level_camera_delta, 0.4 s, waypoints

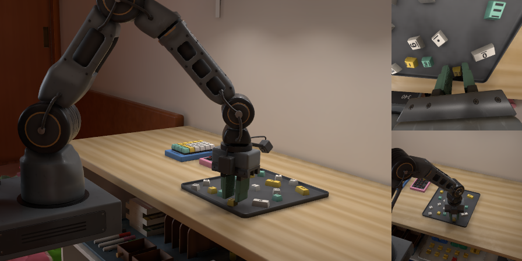R 93 377 1111, 0 100 0, 80 0 -60, 24. Base. Camera 407, 0 21 98, 100 -2 0

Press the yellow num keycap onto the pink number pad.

R500508500500501500497 B500500500
